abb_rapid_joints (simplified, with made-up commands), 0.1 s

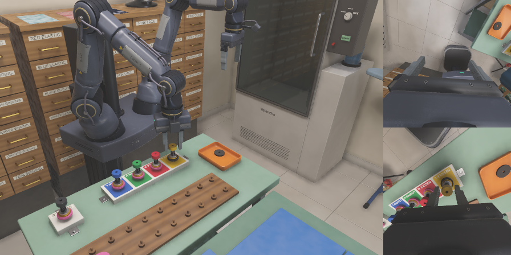R joints -41 27 -39 103 -4 57 49, 439 -179 76, 0 0 -100, 67 74 0, 38. L joints -24 14 -11 78 -17 92 13, 443 214 259, 0 0 -100, 0 -100 0, 110. Torso joints 460. Base. Camera 928 -832 624, -46 73 -50, 84 54 1
T_ROB_R: MoveAbsJ [-40.8,27.0,-39.1,102.9,-4.0,57.2,48.8], v10, fine, tool0;
T_ROB_R: g_MoveTo 37.5;
T_ROB_L: MoveAbsJ [-23.7,14.4,-11.1,77.9,-16.9,92.5,12.8], v10, fine, tool0;
T_ROB_L: g_MoveTo 110.0;
Set_torso [460.0];
Set_base [0.0,0.0,0.0];

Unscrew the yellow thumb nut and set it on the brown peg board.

T_ROB_R: MoveAbsJ [-45.1,28.9,-45.4,102.7,0.1,57.3,72.1], v300, fine, tool0;
